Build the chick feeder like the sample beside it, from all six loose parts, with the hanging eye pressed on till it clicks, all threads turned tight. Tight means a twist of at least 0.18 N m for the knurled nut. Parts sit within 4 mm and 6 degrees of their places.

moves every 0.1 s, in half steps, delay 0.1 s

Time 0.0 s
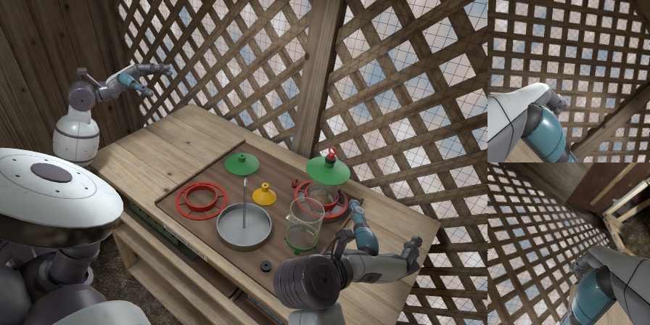C540 R571630358541509591584535458119t521486652i530630654m506630655e535679228 L427621507597502476476515404119t521513652i530370654m506370654e335730458

hold
R500498500
R500496500 L500502500
R500492500e500494500 Le502500494
R500490500e498488499
R498486499e497484498 Le501496488
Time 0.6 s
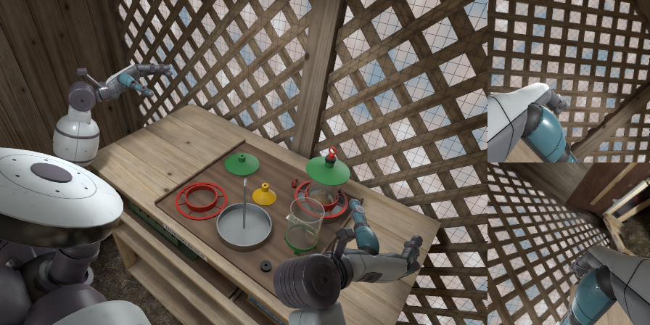C540 R571630358541509591584535458119t521486652i530630654m506630655e535678228 L427622507597502476476515404119t521513652i530370654m506370654e335730457

R498484499e498484499 Le501496486
R500478500e499482502 Le502494484
R500476500e499478502 Le503494482
R500474500e497474500 Le503494480
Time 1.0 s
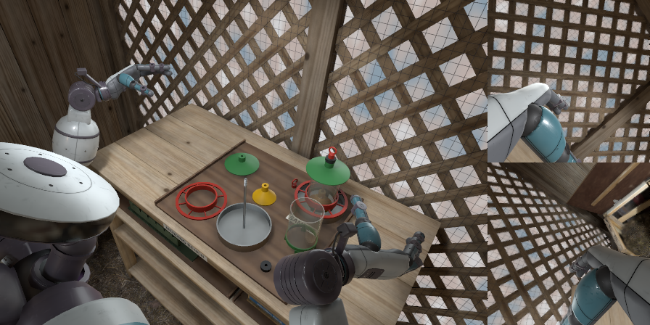C540 R570626358541509591584535458119t521486652i530630654m506630655e535675228 L427621507597502476476515404119t521513652i530370654m506370654e336729455

R500472500e497472500 Le504492478
R500468500e499470502 Le504492475
R500466500e499468502 Le505490474
R500462500e497466500 Le503490472
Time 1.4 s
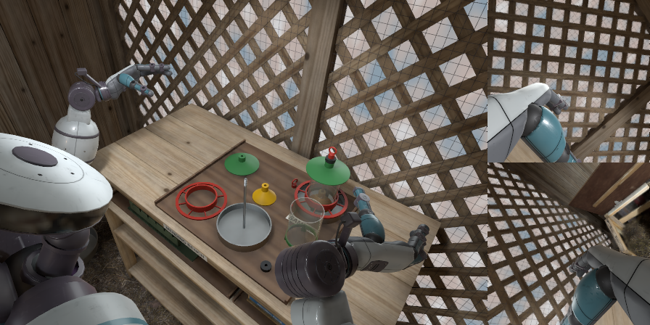C540 R570620358541509591584535458119t521486652i530630654m506630655e535669228 L427622507597502476476515404119t521513652i530370654m506370654e337727450

R500460500e497464500 Le503488470
R500458500e497462500 Le504486468
R500458500e497460500 Le504484468
R500456500e497458500 Le505484466
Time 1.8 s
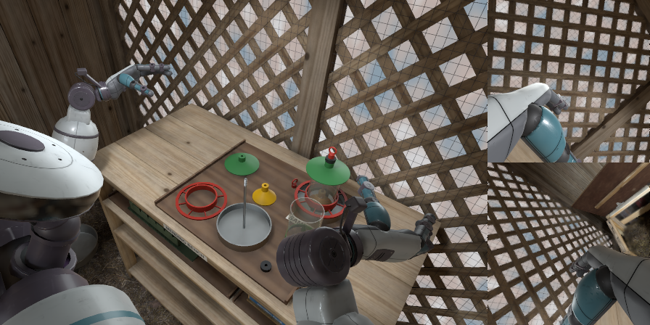C540 R570610358541509591584535458119t521486652i530630654m506630655e534660229 L427622507597502476476515404119t521513652i530370654m506370654e338724442

R500454500e499458502 Le504482465
R500452500e499456502 L499502502e504482465
R500454500e499456502 Le504482465
R500452500e499456502 Le505480466
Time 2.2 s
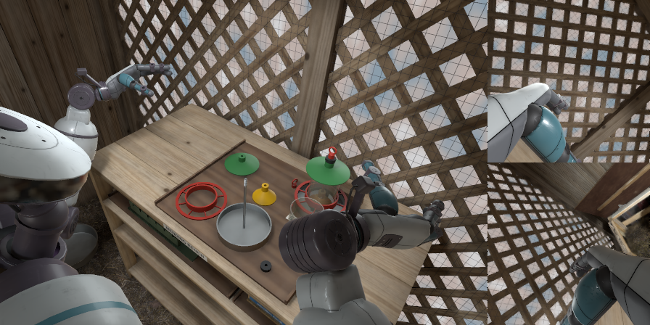C540 R570602358541509591584535458119t521486652i530630654m506630655e534653229 L427622507597502476476515404119t521513652i530370654m506370654e339721437

R500450500501500498500e499456502 Le505478466
R500448500e499456504 Le505478466
R500450500e499456504 Le504476465
R498452499e497454500 Le505474464
